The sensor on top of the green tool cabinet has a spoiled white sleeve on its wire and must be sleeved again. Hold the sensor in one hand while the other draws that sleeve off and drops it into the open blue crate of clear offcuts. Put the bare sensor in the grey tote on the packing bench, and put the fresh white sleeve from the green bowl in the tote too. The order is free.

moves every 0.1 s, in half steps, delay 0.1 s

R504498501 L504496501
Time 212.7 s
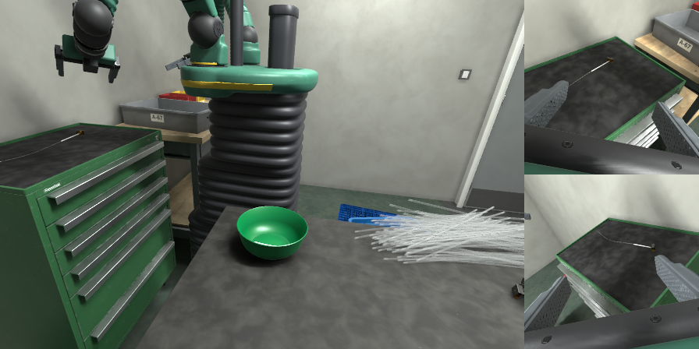C524 R395516589434536434433511574110e453417615 L372519461444549567581516556110e433419450

B500501504
B501503515
B501506529
B501508542
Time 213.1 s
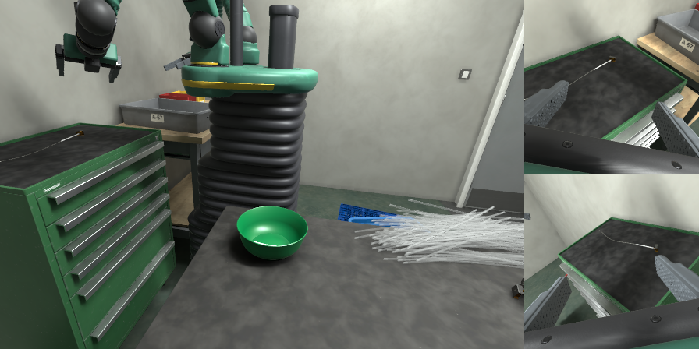C524 R393517585437536431430511570110e448417612 L375519456441549564579516559110e436419447

B502510553
R501496492 L501500492 B502512563
B502514569
B502515572
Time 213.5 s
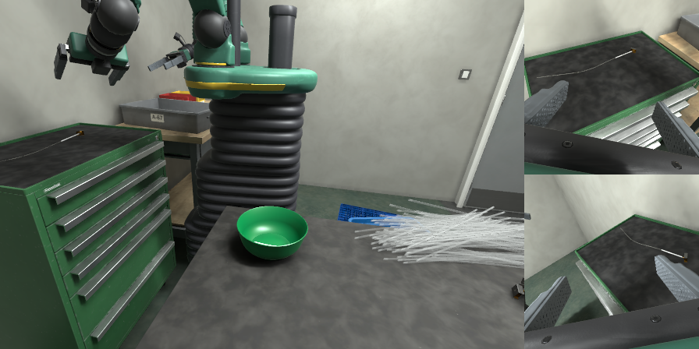C524 R382517562451536421418511556110e432417599 L389519432431549553567516573110e451419435

B503514572
B502513569
B502512562
B502510552
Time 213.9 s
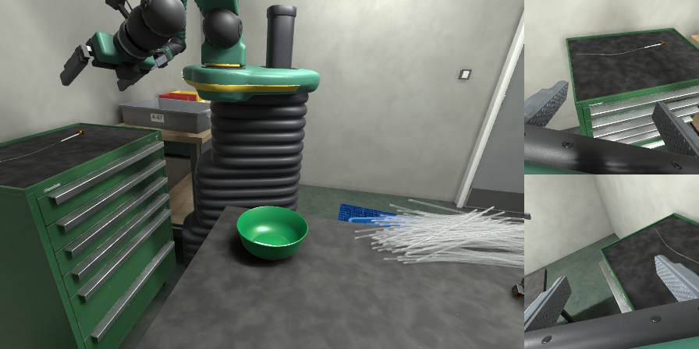C524 R376516534468536412408511538110e418417582 L410519408421549537550516585110e469419425

B501508541
B501505527
B501503513
hold
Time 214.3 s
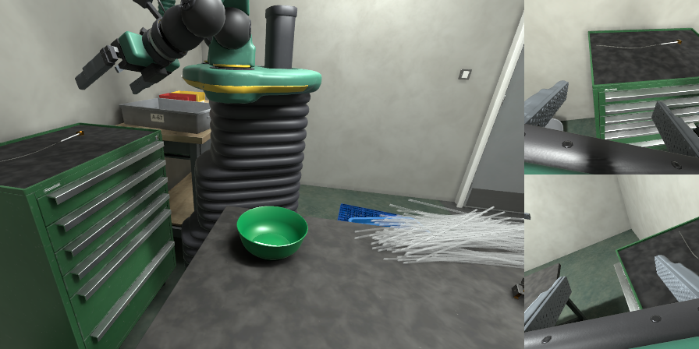C524 R376516522476536410405511530110e413417574 L420519400418549530542516589110e477419422

hold
hold
hold
hold
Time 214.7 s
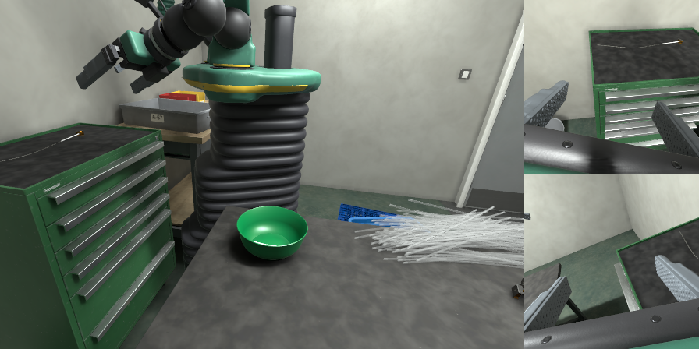C524 R375517523476536410405511530110e412417574 L420519401418549530542516589110e478419422

R495498502504498501500 L491494514498504499497
R485500505510496501494 L476488532495508496490
R471502509518492502500 L457482555493512495500
R462504512525488502495 L443476571490514492492
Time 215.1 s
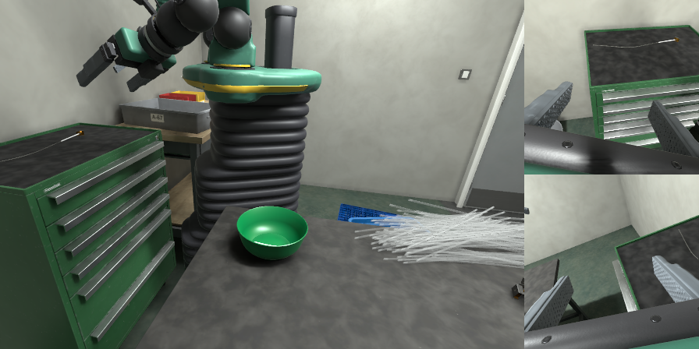C524 R372517523478542412404508527104e414416572 L415518406421551533547518586100e475416426

R450506514530486504500 L435472581488518492500
R443506516534486506494 L434472585488520492492
R441504517538486505500 L433472587490520492500
R439504517538484505495 L432472584490520492493
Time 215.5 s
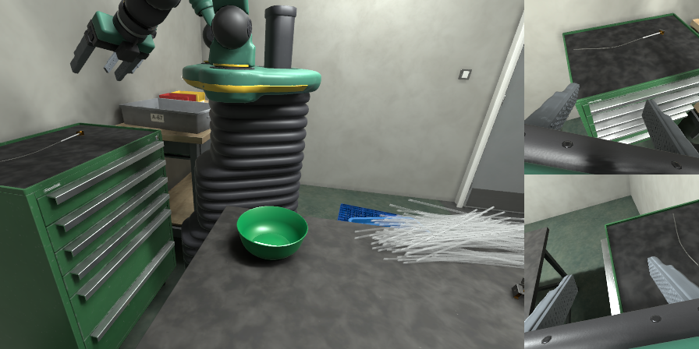C524 R362519526485559421402501519093e416414568 L402513421428558538558521579084e471411437

R440504515538484507500 L433472582488520492500
R440504515538484507494 L433472582488518492492
R437504516538484505500 L433472582488518492500
R436504518538484505495 L433470582488520492492
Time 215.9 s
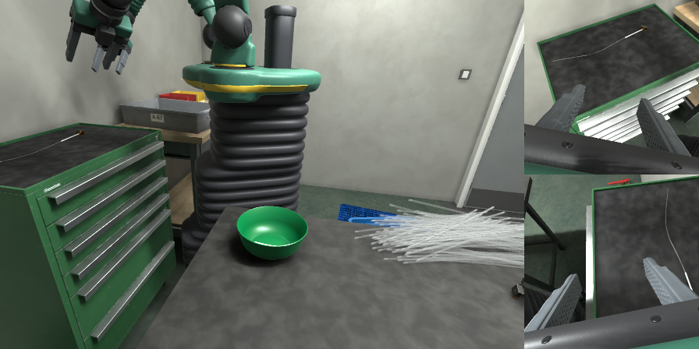C524 R349520529492578438400494506082e414415563 L388508439438566542570523568069e469408449

R438502518540484508500 L433470582490520492500
R439502517540484508494 L433472580489520494492
R439502517538484505500 L434472578489518494500
R439502517538484505495 L433472580490518492492
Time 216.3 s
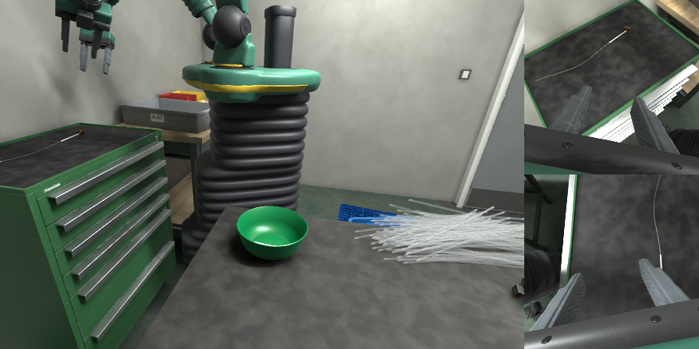C524 R333521533495593465401491489071e406420554 L371502458450574545582523553053e464407455

R438502518538484505500 L433472580488520492500
R438502518538484505494 L431472580487520493493
R438502518540484506500 L431472580489518494500
R438502518540484508495 L433472580490518492492
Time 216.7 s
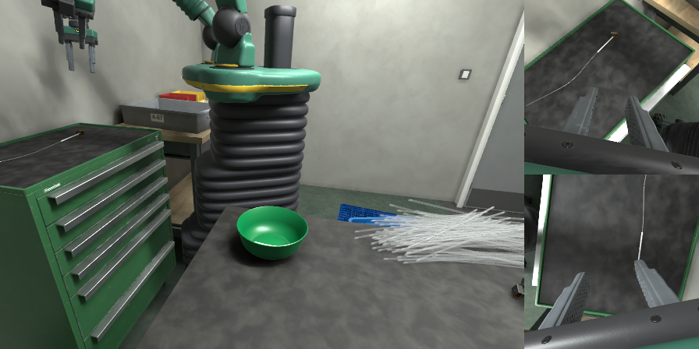C524 R319522537494599492403492475060e398429546 L356497476462581545590521539038e454410454

R439500517538484507500 L433472580490520492500
R441498517537484505496 L434472578488518492493
R449500518533486503500 L437472575489518494500
R459500515528488504500 L443474571491516495497
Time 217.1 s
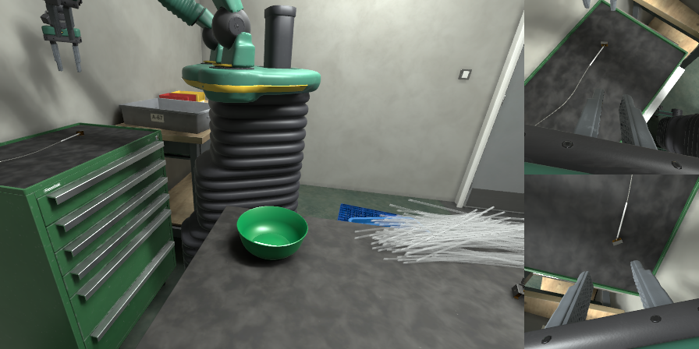C524 R308522540491599514407497464051e392439540 L344492490472586543595518526023e442415455

R471498511520490503500 L457480555492512497500
R483496507514494503500 L472486537494508498500
L490490516
R504496499 L501494503
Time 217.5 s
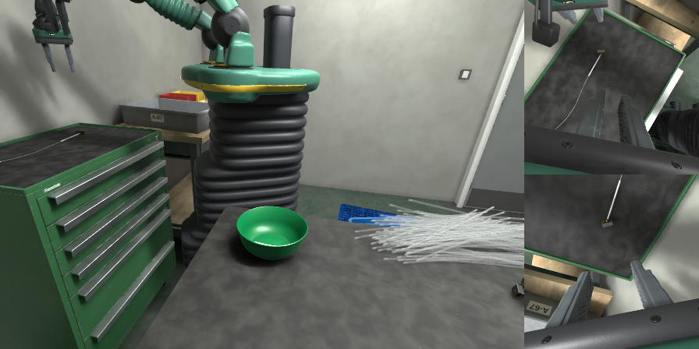C524 R301522542489596526409501459051e387449536 L335489501479589540597515517020e428424460

hold
hold
hold
R502498501
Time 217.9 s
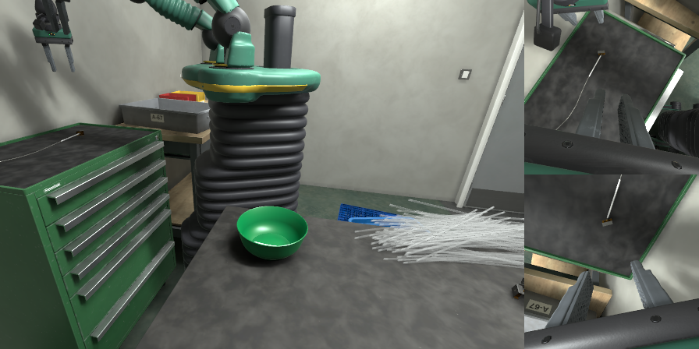C524 R301522542488596527409500459051e387449536 L335489501478589540597516517020e428424461

hold
L504494499
hold
hold
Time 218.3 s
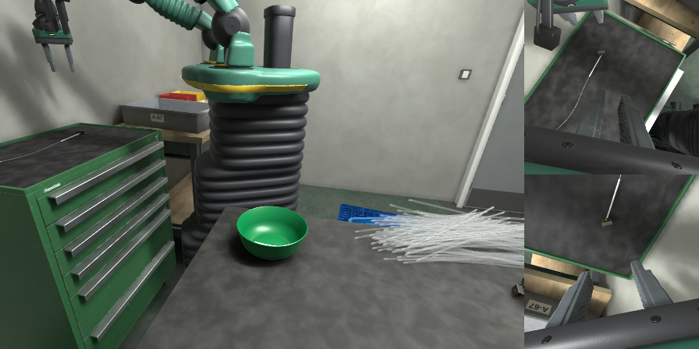C524 R301522542488596526409500459051e387449536 L335489501478589540597516517020e428424461

hold
hold
R504498499
R504504499 L503504499e494512494
R504512499e498522499 L504514499e494524494
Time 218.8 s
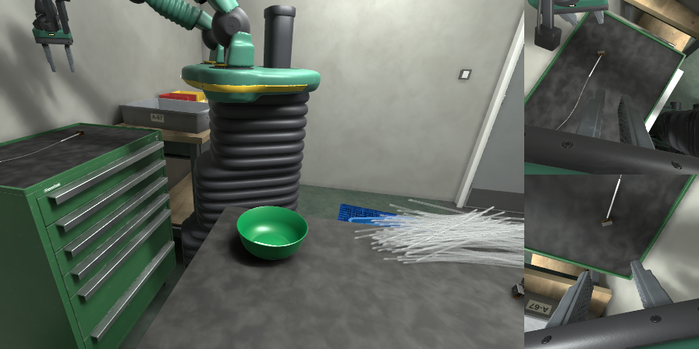C524 R301522542488596526409500459051e387449536 L335489501478589540597516517020e428425460

R504524499e496536499 L504524499e494534498
R504534499e496544499 L503534499e494542500
R502546501e496548499 L503546499e494546498
R502548501e496550501 L503550499e494546498
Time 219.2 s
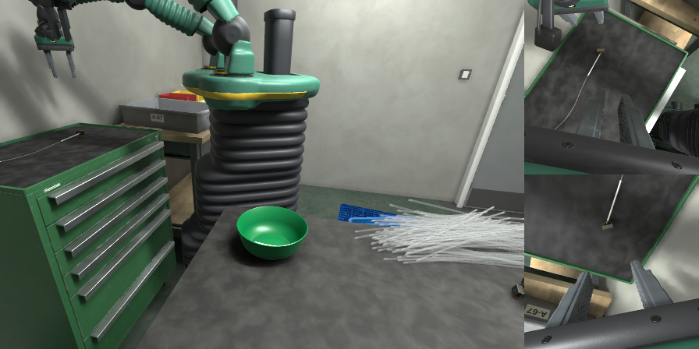C524 R301530542488596526409500459051e387457536 L335497501478589540597516517020e428432460

R504544499e496548501 L504544499e494546500
R506538500e497546501 L504538499e496546501
R504538499e497548501 L504536499e496546501
R504536499e497548501 L504536499e494546500
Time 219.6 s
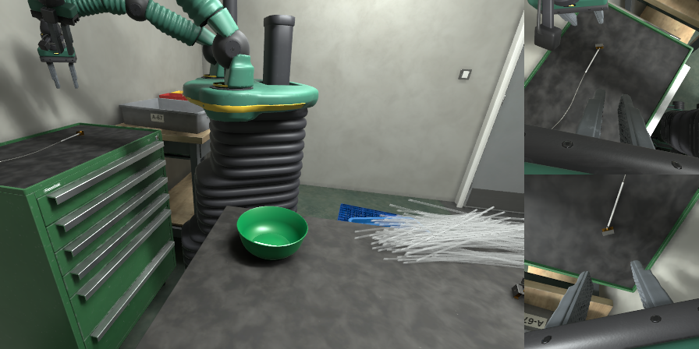C524 R301539542488596526409500459051e387463536 L335505501479589540597516517020e428438460

R504538501e496548501 L503538499e494546500
R504536501e497546501 L503536499e494546500
R504538499e497548501 L502538501e494546500
R504538499e496548501 L504540499e496546501
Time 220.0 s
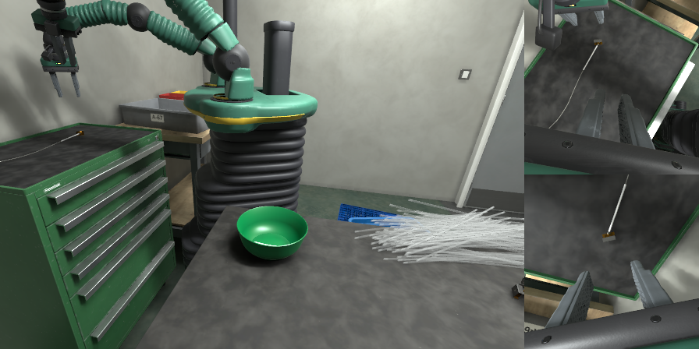C524 R301548542488596526409500459051e387474536 L335515501478589540597516517020e428449460

R504536499e496548501 L504538499e496546501
R502536501e496548501 L504534499e496546501
R502538501e496548501 L503538499e494546500
R504538499e497546501 L503538499e494546500
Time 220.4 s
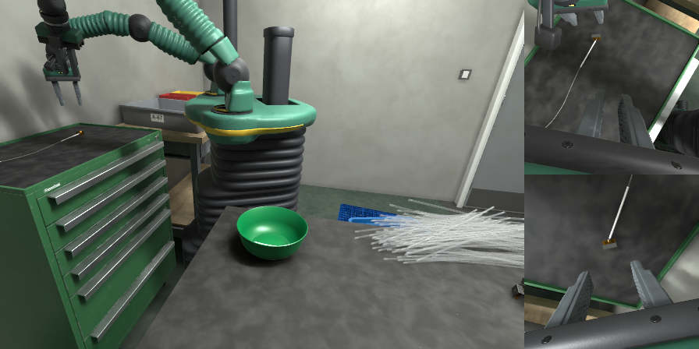C524 R301557542488596526409500459051e387483536 L335524500478589540597516517020e428458460

R504536499e497546501 L504536501e494546500
R504536499e497548501 L504536501e496546499
R504536499e497548501 L504538499e496546501
R503532499e497548501 L503534499e496546501
